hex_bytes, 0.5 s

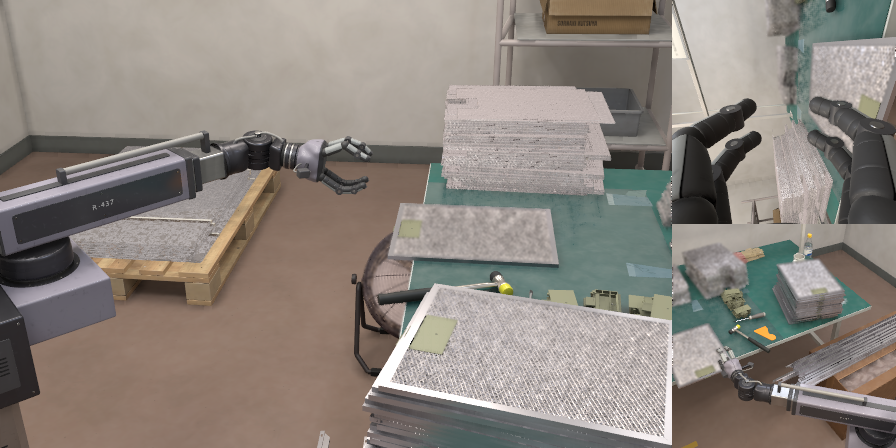R 41 687 1735, 97 15 -17, -15 99 3, 49, tips 18 -33 146, 18 32 147, -18 32 147, -18 -32 147. Camera 872, -1 43 90, 100 3 0

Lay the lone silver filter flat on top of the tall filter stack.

800A7D8568008008009C3800800800800800800800800800800800800
